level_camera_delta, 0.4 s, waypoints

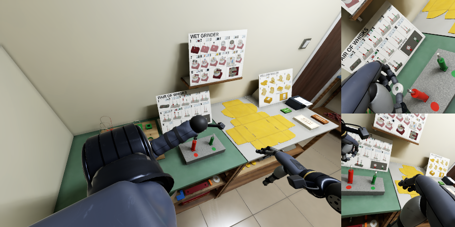R 360 492 240, -24 93 27, 19 -23 95, 96, tips 15 -12 123, 21 106 124, 4 106 125, -13 107 122, -28 104 102. L 134 577 467, 0 100 0, -6 0 -100, 10, tips 17 -29 106, 18 -64 108, 6 -44 64, -10 -42 57, -22 -41 52. Base. Head 61 42. Camera 771, 0 67 75, 100 0 0

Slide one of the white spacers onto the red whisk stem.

R499499500t500500500 L508526499500503499490t500498499i500504499m500500500r500500500l500500500 B500500500
